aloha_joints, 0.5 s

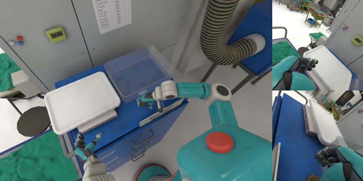R joints 82 54 -74 111 -101 62 -155, 363 -94 66, -8 11 -99, 83 56 0, 40, tips 10 6 82, 14 56 83, 3 56 83, -8 56 80, -18 57 72. L joints 56 52 -7 136 58 -99 135, 345 163 237, 64 -71 -29, -61 -70 37, 63, tips 10 8 81, 14 -69 82, 3 -70 83, -8 -70 80, -19 -69 68. Torso joints 472. Camera 169 144 707, 38 -35 -86, -64 -77 3
[0.974, 0.910, -0.125, 2.381, 1.010, -1.735, 2.359, 1.00, 0.010, 0.008, 0.081, 0.014, -0.069, 0.082, 0.003, -0.070, 0.083, -0.008, -0.070, 0.080, -0.019, -0.069, 0.068, 1.425, 0.943, -1.292, 1.934, -1.765, 1.080, -2.699, 0.63, 0.010, 0.006, 0.082, 0.014, 0.056, 0.083, 0.003, 0.056, 0.083, -0.008, 0.056, 0.080, -0.018, 0.057, 0.072, 0.472]

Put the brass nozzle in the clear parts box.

[0.975, 0.910, -0.125, 2.381, 1.010, -1.735, 2.358, 1.00, 0.010, 0.008, 0.081, 0.014, -0.069, 0.082, 0.003, -0.070, 0.083, -0.008, -0.070, 0.080, -0.019, -0.069, 0.068, 1.487, 0.979, -1.272, 1.938, -1.894, 1.197, -2.373, 0.63, 0.010, 0.006, 0.082, 0.014, 0.056, 0.083, 0.003, 0.056, 0.083, -0.008, 0.056, 0.080, -0.018, 0.057, 0.072, 0.472]
